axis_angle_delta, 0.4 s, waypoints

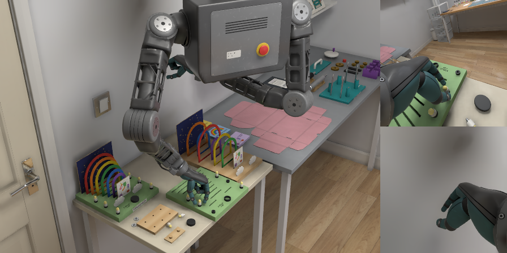R 377 131 403, 51 60 -61, 62 24 75, 11, tips 15 29 124, 15 65 126, 6 44 74, -10 40 66. L -52 158 46, -26 4 -96, 14 99 0, 11, tips 15 -28 124, 15 -65 126, 7 -44 67, -10 -41 60. Base. Camera -1454 685 1244, 82 -29 -50, -35 -94 -3

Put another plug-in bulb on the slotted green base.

right gripper: 1.1; thumb: 0.0 0.0 0.0; index: 0.0 0.0 0.0; middle: 0.0 0.0 0.0; ring: 0.0 0.0 -0.1
left position: -0.2 0.2 2.5; rotation: 0.16 0.05 -0.99 4.2; gripper: 0.9; thumb: 0.0 -0.1 0.0; index: 0.0 0.0 -0.1; middle: 0.0 0.2 0.5; ring: 0.0 0.1 0.6
base: 0.0 0.0 0.0
